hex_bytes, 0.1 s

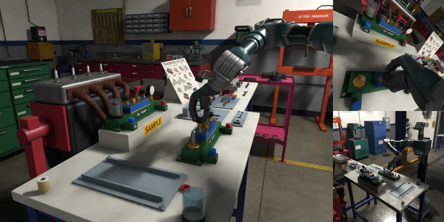R 117 271 812, 0 100 0, -58 0 81, 22, tips 16 28 124, 24 65 125, 7 65 125, -10 43 56, -22 42 51. Base. Camera 392, 0 28 96, 100 1 0

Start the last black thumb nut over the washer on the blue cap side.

801800820800800800EDE800800800800800800800800800800800800800800800800800800
